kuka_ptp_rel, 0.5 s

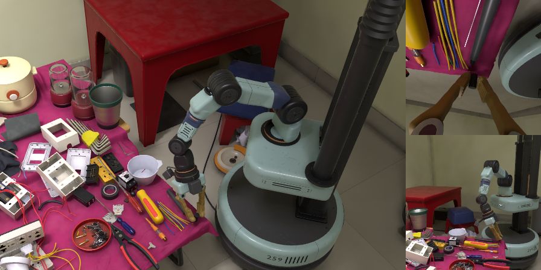R joints -29 57 99 42 39 -143, 258 222 315, -32 31 -90, -70 -71 0, 15. Torso joints 235. Camera 163 1020 1391, 9 -72 -69, -98 -19 8

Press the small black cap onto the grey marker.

PTP_REL {A1 -15.49, A2 -6.68, A3 4.92, A4 -31.71, A5 -12.16, A6 42.99}
GRIP(0.0)
